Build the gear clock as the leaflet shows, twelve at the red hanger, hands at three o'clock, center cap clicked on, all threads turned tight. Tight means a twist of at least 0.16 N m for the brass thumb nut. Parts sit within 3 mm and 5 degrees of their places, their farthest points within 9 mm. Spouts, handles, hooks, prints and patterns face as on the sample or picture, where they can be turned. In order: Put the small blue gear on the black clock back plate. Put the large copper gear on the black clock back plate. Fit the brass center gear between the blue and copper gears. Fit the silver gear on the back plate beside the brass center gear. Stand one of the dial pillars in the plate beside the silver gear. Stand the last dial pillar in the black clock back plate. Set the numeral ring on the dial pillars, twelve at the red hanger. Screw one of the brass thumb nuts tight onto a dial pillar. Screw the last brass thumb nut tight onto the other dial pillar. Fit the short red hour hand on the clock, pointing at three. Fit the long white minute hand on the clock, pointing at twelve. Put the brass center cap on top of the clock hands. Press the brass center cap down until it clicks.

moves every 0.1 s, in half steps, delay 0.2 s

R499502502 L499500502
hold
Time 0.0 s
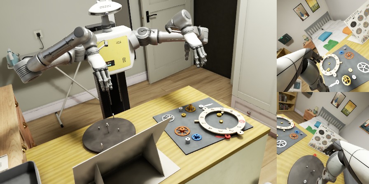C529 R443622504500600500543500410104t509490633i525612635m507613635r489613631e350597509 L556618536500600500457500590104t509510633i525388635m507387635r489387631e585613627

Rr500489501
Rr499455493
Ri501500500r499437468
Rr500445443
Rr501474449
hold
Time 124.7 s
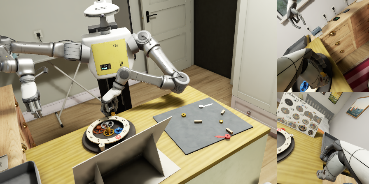C529 R364639477501600500527500404038t514523634i526578635m507578636r489543571e295577561 L438675520500600501586499551031t515473634i525427635m507427635r489456571e539658555

L514502471
L518502482t501496500
L530502502
L526500520
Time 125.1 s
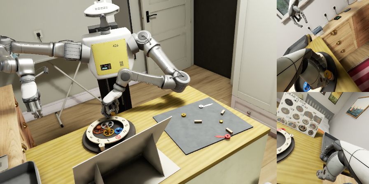C529 R364639477501600500527500404038t514523634i526578635m507578636r489543571e295577561 L442675515500600501586499551031t515474634i525427635m507427635r489456571e541656555

L509500531t500500501
L488502537t500501500
L479502537
L474502521
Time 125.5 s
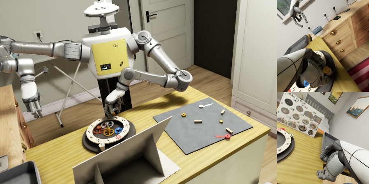C529 R364639477501600500527500404038t514523634i526578635m507578636r489543571e295577561 L444675519500600500586500551031t515472635i525424636m507426635r489456571e544657558

L471502495
L483502480
L504502478
L516500477
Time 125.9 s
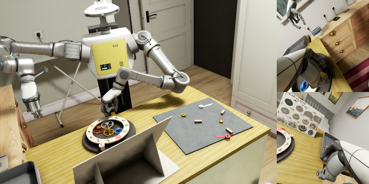C529 R364639477501600500527500404038t514523634i526578635m507578636r489543571e295577561 L438675520500600501586499551031t515474634i525427635m507427635r489456571e539658555

L514500471t501496500
L509502487
L508504515t501495499
L506504528
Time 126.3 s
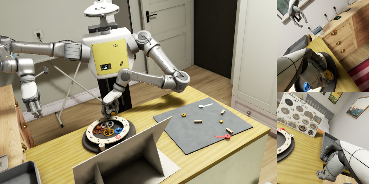C529 R364639477501600500527500404038t514523634i526578635m507578636r489543571e295577561 L441675515500600501586499551031t515474635i525427635m507427635r489456571e541656555

hold
Lt500499500
Lt500501500
Lt500502500
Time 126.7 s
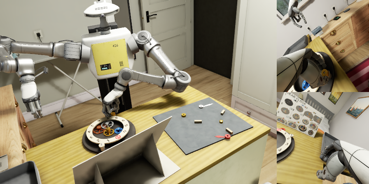C529 R364639477501600500527500404038t514523634i526578635m507578636r489543571e295577561 L442676518500600500586500551028t515471634i525427635m507427635r489456571e542657556

Lt500499500i500503500m500503500
Lt500497500i500504500m500505500
Li500504500
Lt500497500i500505500m500505500
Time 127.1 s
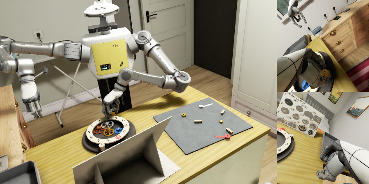C529 R364639477501600500527500404038t514523634i526578635m507578636r489543571e295577561 L442676518500600501586500551025t515470634i525429635m507429635r489456571e542657556

Lt500502500i500505500m500505500
Li500505500m500505500
Li500503500m499500500
Lt501487497i499505498m499505497r500500499
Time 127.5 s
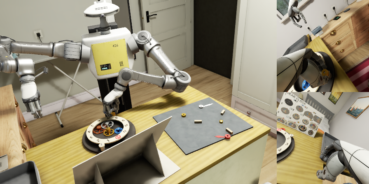C529 R364639477501600500527500404038t514523634i526578635m507578636r489543571e295577561 L442676518500600501586500551021t515471634i525434636m507434636r489456571e542657556

L503502504t503474492i498511495m499511494r500500497
Lt502475493
L501502503500516500500t502478493i498511496m500510496r500500497
L501500503500540500500t501479493r500500497
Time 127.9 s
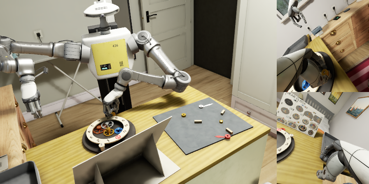C529 R364639477501600500527500404038t514523634i526578635m507578636r489543571e295577561 L442676518500600501586500551016t516467633i525435635m506435634r489456569e542657556

L501500503500558500500t501479493r500500497
L501502503499562502500t501478493i498512496m499511496r500500497
L501500503499562502500t502475491i498514495m499513494r500499497
L502500501500562500500t501478492i498512496m499511495r500499497
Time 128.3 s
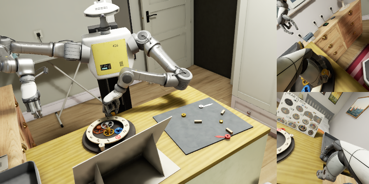C529 R364639477501600500527500404038t514523634i526578635m507578636r489543571e295577561 L442676518501600500599499517016t516467634i525435635m507435635r489456565e544650553

L502502501500552500500t501479493i498511496m500510496r500499497
L501500503502536501500t501476492i498513496m500511495r500499497
L501500503499524502500t502473490i498515495m500513494
L501502503499522502500t502470488i498516494m500514493r500499499
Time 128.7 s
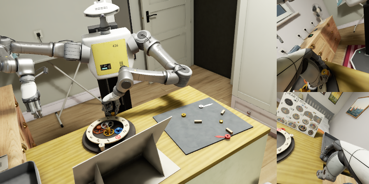C529 R364639477501600500527500404038t514523634i526578635m507578636r489543571e295577561 L442676518500600500598500481016t516467634i525435635m506435635r489455562e542644549

L501502503500520500500t502470488r500499499
L501502503500520500500t502470488
L501500503500522500500t502470488
L501500503500522500500t502470488
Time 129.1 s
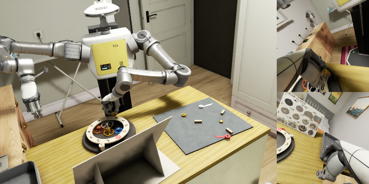C529 R364639477501600500527500404038t514523634i526578635m507578636r489543571e295577561 L442676518499600500594501466015t516467634i526436635m507435635r489454560e540643547

L501502503502522501500t502470488
L501502503500522500500t502470488
L502500501500520500500t502470488
L501500503500520500500t502470488
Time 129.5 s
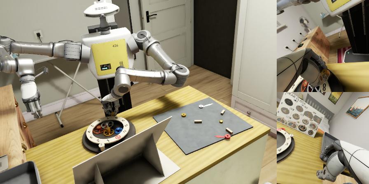C529 R364639477501600500527500404038t514523634i526578635m507578636r489543571e295577561 L442676518499600501588501452015t516467634i526435635m507435635r489454560e537642545

L501502503500532500500t502470488
L501502503500550500500t502470488
L502500501500550500500t502470488
L501500503500536500500t502470488
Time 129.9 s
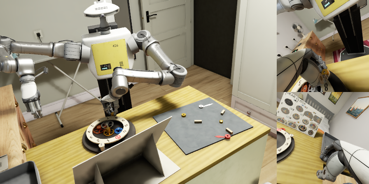C529 R364639477501600500527500404038t514523634i526578635m507578636r489543571e295577561 L442676518499600501574501433015t516467633i526435635m507435635r489454560e532640541

L501502503500494500500t502470488
Lt502470487
Lt502470487
Lt502470488
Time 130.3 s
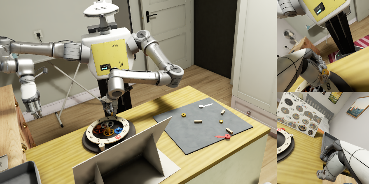C529 R364639477501600500527500404038t514523634i526578635m507578636r489543571e295577561 L442676518499600501570502429015t516467633i526435635m507435635r489454560e531639541

Lt502470488
Lt501477492i497512495m499511495
Lt500492498i499504499m500504499
Lt500501500i500499500m500499500
hold
Li500499500m500499500
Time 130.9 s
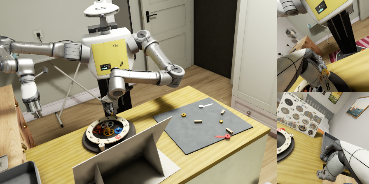C529 R364639477501600500527500404038t514523634i526578635m507578636r489543571e295577561 L442676518499600501570502429017t516467634i526434635m507435635r489454560e531639541

Lt500500499m500499500
Lt500502500i500497500m500497500
Lt499506500i500492500m500491500r500501503
Lt499507501i500492500m500490500r500501505
Lt499504501m500494500r500501507
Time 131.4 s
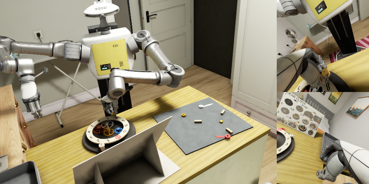C529 R364639477501600500527500404038t514523634i526578635m507578636r489543571e295577561 L442676518499600501570502429022t515470633i526431635m507432635r489454560e531639541

Lt500500501r500501506
Lt500499500i499500500r500501505
Lr500502504
hold
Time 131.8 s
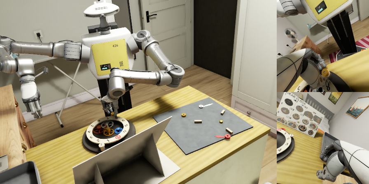C529 R364639477501600500527500404038t514523634i526578635m507578636r489543571e295577561 L442676518499600501570502429034t514475634i526424636m507424635r489455568e531639541

hold
Lr500500501
Lt500499500
L503500504
hold
L503502504
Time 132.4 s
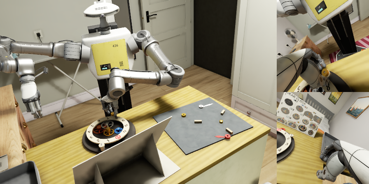C529 R364639477501600500527500404038t514523634i526578635m507578636r489543571e295577561 L442676518499600501570502428033t515474634i525425636m507424635r489457571e531639541

hold
Lt500501500
hold
L503490504498500499500
L505468503497498496500
L526456502497492496500
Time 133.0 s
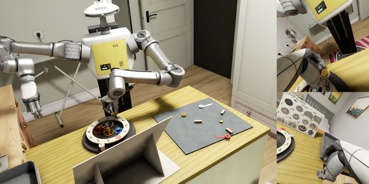C529 R364639477501600500527500404038t514523634i526578635m507578636r489543571e295577561 L442675519499600501570501428033t515474634i525425636m507424635r489457571e531639541

L555458501498484499500
L579472499499474502500
L586486498502466501500
L586496498502462501500
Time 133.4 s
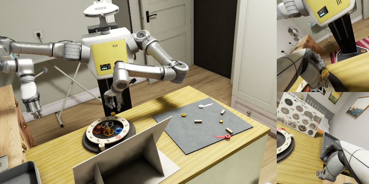C529 R364639477501600500527500404038t514523634i526578635m507578636r489543571e295577561 L452667518500600499578499437034t515474634i525425636m507424635r489457571e541635544

L585500500500462500500
L585502500500462500500
L586502498500460500500
L586502498500460500500
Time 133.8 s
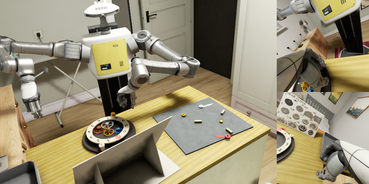C529 R364639477501600500527500404038t514523634i526578635m507578636r489543571e295577561 L470666517500600500592500461034t515474634i525425636m507424635r489457571e558635557

L586502498500462500500
L586502498501462498500e555476565
L586502498501462498500
L586500498500462500500
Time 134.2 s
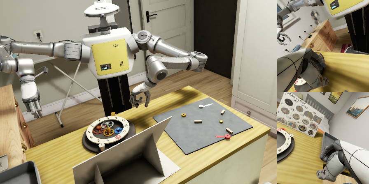C529 R364639477501600500527500404038t514523634i526578635m507578636r489543571e295577561 L488666516500600500599500489034t515474634i525425636m507424635r489457571e571632573

L585500500500462500500
L585502500500462500500
L586504498498462499500
L586508498498460499500
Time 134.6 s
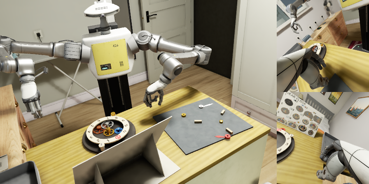C529 R364639477501600500527500404038t514523634i526578635m507578636r489543571e295577561 L506666516500600500598500518034t515474634i525425636m507424635r489457571e581629588

L583510499500460500500
L583514499500462500500
L581520498498462499500
L577534498498464499500
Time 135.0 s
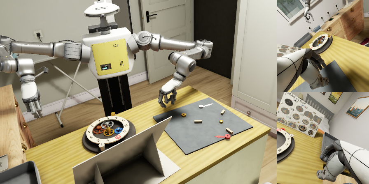C529 R364639477501600500527500404038t514523634i526578635m507578636r489543571e295577561 L524667515500600500589500545034t515474634i525425636m507424635r489457571e586625602

L570548499501470498500
L552554499501478498500
L527552500
L508540502498496499500
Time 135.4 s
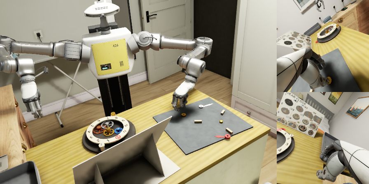C529 R364639477501600500527500404038t514523634i526578635m507578636r489543571e295577561 L539676514500600500577500564034t515474634i525425636m507424635r489457571e587626611

hold
hold
hold
hold
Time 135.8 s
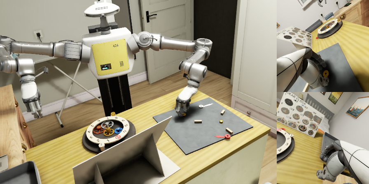C529 R364639477501600500527500404038t514523634i526578635m507578636r489543571e295577561 L540681514500600500576500565034t515474634i525425636m507424635r489457571e587628612

hold
hold
L498502499
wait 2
L499500502
hold
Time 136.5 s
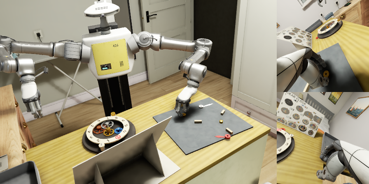C529 R364639477501600500527500404038t514523634i526578635m507578636r489543571e295577561 L539681514500600500576500565034t515474634i525425636m507424635r489457571e587628612

L499502502t500499500i500502500m500501500
L499512502t501496500i500505500m500504500
L499522502i500505500m500504500
L499522502t501496500i500505500m500504500
L502514501t501496500i500505500m500504500
L502508501t500501500i500505500m500504500
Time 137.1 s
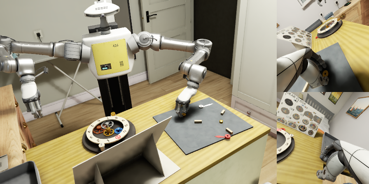C529 R364639477501600500527500404038t514523634i526578635m507578636r489543571e295577561 L539684514500600500576500565026t515471634i525429636m507428635r489457571e587630612

L501504503i500506500m500504500
Li500506500m500504500
Li500506500m500505500
Lm500505500
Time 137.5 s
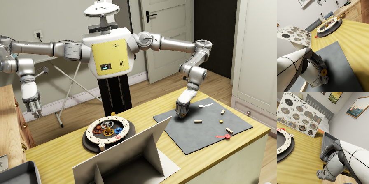C529 R364639477501600500527500404038t514523634i526578635m507578636r489543571e295577561 L539685514500600500576500565021t515471634i525435636m507432635r489457571e587631612

L501502503502500501500i500500499m500505500
Lt500496500i500503499m500500499
Lt501490499i499504499m500501499r500500498
Lt501489498i499506499r500500497
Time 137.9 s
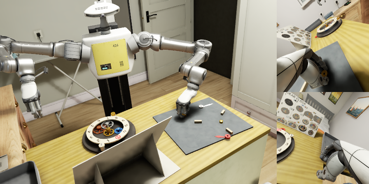C529 R364639477501600500527500404038t514523634i526578635m507578636r489543571e295577561 L540685514500600500576500565019t515473634i526439636m507437636r489457571e587631611

Lt501491498m500503499r500500497
L499498502t501491498i499507498m500505498r500500497
L497478501t501491498r500500497
L493456496500498500500t501491498r500500497
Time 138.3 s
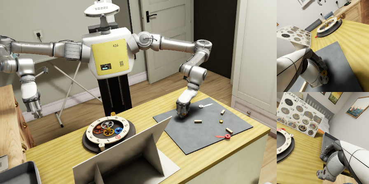C529 R364639477501600500527500404038t514523634i526578635m507578636r489543571e295577561 L540685514500600501576500565017t515471634i526439636m507436635r489457568e587630611

L473438487500492500500
L452430476500484500500t501490498r500499497
L430440465500474500500t501489497r500499497
L419456457500468500500t501487497i498507497m499505498r500499497
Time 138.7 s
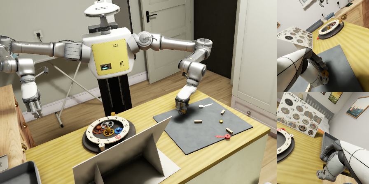C529 R364639477500600500527500404038t514523634i526578635m507578636r489543571e295577561 L536675512500600501573500568017t515471634i526440636m507436635r489457565e587627608

L408468452500466500500t501487497r500499498
L406478451500464500500t501487497m500506498r500499498
L406488451498464499500t501487497r500499499
L404492450497464501500t501487497m500505498r500498499
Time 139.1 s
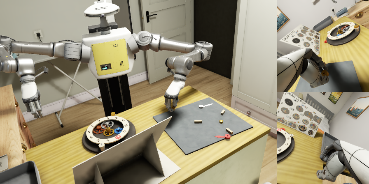C529 R364639477500600500527500404038t514523634i526578635m507578636r489543571e295577561 L518666502500600502555499583016t515470634i526440636m506436635r489455562e581631591

L403496452497464501500
L403498452498464499500
L404502450498466499500
L404502450500466500500
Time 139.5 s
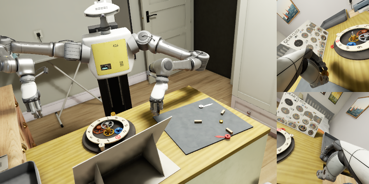C529 R364639477500600500527500404038t514523634i526578635m507578636r489543571e295577561 L498664491500600501531499595016t515470634i526440636m507436635r489453560e568639570

L406502451500464500500
L406502451498464499500t501487497e398498413
L405504453498464499500t501487497e393492420
L405502453498464499500t501487497
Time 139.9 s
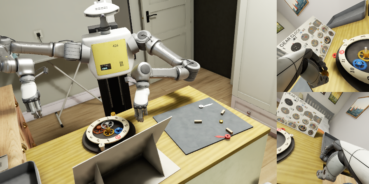C529 R364639477500600500527500404038t514523634i526578635m507578636r489543571e295577561 L478664480500600501506499600016t515470634i526440636m507436635r489453560e547641551

L406502451500466500500t501487497
L406502451500466500500t501487497
L406506451500466500500t501487497e375476451
L410508453498466499500t501487497e385446454
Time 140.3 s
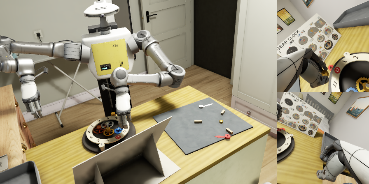C529 R364639477500600500527500404038t514523634i526578635m507578636r489543571e295577561 L457664469500600501480499598016t515470634i526440636m507436635r489453560e522640537

L418518459498474499500t501487497e402434463
L435528465498482499500t501487497e418450477
L460536478499490502500t501487497
L483538489499496502500t501487497i498508497
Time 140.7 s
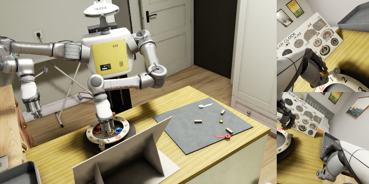C529 R364639477501600500527500404038t514523634i526578635m507578636r489543571e295577561 L438666459500600501460499592016t515470634i526440636m507436635r489453560e501630530

L498526499t501487497
Lt501487497
Lt501487497
L501502503t501487497
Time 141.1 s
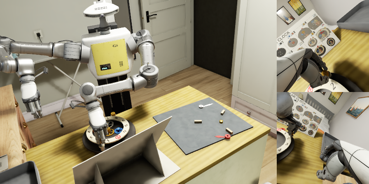C529 R364639477501600500527500404038t514523634i526578635m507578636r489543571e295577561 L434672457500600501457499590016t515470634i526440636m507436635r489453560e498631530

L502502501t501487497
L504502497t501487497
L507502495t501487497
L506504496498500499500t501487497
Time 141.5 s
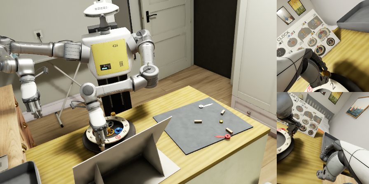C529 R364639477501600500527500404038t514523634i526578635m507578636r489543571e295577561 L434672457500600501457499590016t515470634i526440636m507436635r489453560e498631530

L504508500t501487497
L501512503t501487497
L501512503t501487497
L501512503t501487497
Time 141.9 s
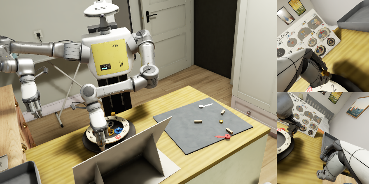C529 R364639477501600500527500404038t514523634i526578635m507578636r489543571e295577561 L435673456500600500457500590016t515471634i526440636m507436635r489453560e498632530

L501510503t501487497
Lt501487497i499507498
L502500501t501487497
Lt500487497m500504499
